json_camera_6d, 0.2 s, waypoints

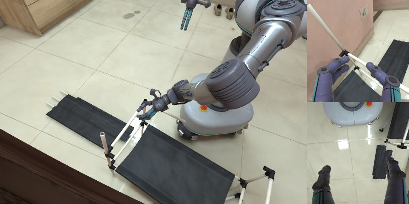R 138 -330 692, -9 58 81, -36 74 -57, 83, tips 0 -50 96, 8 49 97, -8 49 97. L -48 41 604, -87 46 17, -17 -60 78, 26, tips 0 19 96, 8 -19 97, -8 -19 97. Camera 1001, 8 -58 -81
{"right": {"position": [0.138, -0.330, 0.692], "rotation": [0.927, 0.343, -0.148, -0.364, 0.738, -0.569], "gripper": 0.083, "thumb": [0.000, -0.050, 0.096], "index": [0.008, 0.049, 0.097], "middle": [-0.008, 0.049, 0.097]}, "left": {"position": [-0.048, 0.041, 0.604], "rotation": [-0.456, -0.655, -0.603, -0.167, -0.602, 0.781], "gripper": 0.026, "thumb": [0.000, 0.019, 0.096], "index": [0.008, -0.019, 0.097], "middle": [-0.008, -0.019, 0.097]}}

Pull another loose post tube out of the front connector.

{"right": {"position": [0.138, -0.330, 0.692], "rotation": [0.927, 0.343, -0.148, -0.364, 0.738, -0.569], "gripper": 0.083, "thumb": [0.000, -0.050, 0.096], "index": [0.008, 0.049, 0.097], "middle": [-0.008, 0.049, 0.097]}, "left": {"position": [-0.036, 0.028, 0.625], "rotation": [-0.574, -0.632, -0.520, -0.091, -0.582, 0.808], "gripper": 0.026, "thumb": [0.000, 0.019, 0.095], "index": [0.008, -0.019, 0.097], "middle": [-0.008, -0.018, 0.097]}}
